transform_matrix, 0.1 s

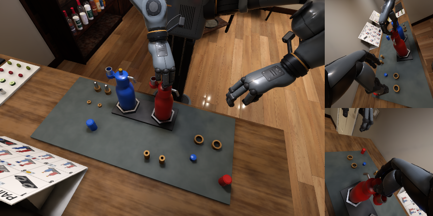R 510 59 272, 1 1 -100, 87 49 1, 15, tips 16 30 123, 25 62 125, 6 61 124, -14 43 56. L 538 317 308, 0 0 -100, -51 86 0, 69, tips 17 -4 124, 27 -89 125, 6 -89 125, -13 -41 66. Base. Camera 910 147 704, -54 -13 -83, -28 96 4
right matrix: -0.494 0.869 0.007 0.510 0.869 0.494 0.014 0.059 0.009 0.013 -1.000 0.272; gripper: 0.015; thumb: 0.016 0.030 0.123; index: 0.025 0.062 0.125; middle: 0.006 0.061 0.124; ring: -0.014 0.043 0.056
left matrix: -0.861 -0.509 0.000 0.538 -0.509 0.861 -0.002 0.317 0.001 -0.001 -1.000 0.308; gripper: 0.069; thumb: 0.017 -0.004 0.124; index: 0.027 -0.089 0.125; middle: 0.006 -0.089 0.125; ring: -0.013 -0.041 0.066
base: 0.000 0.000 0.000

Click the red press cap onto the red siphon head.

right matrix: -0.495 0.869 0.001 0.510 0.869 0.495 0.010 0.059 0.008 0.005 -1.000 0.272; gripper: 0.000; thumb: 0.019 0.054 0.115; index: 0.024 0.049 0.120; middle: 0.006 0.053 0.121; ring: -0.013 0.043 0.056
left matrix: -0.861 -0.509 -0.001 0.539 -0.509 0.861 -0.002 0.317 0.002 -0.001 -1.000 0.308; thumb: 0.017 -0.003 0.124
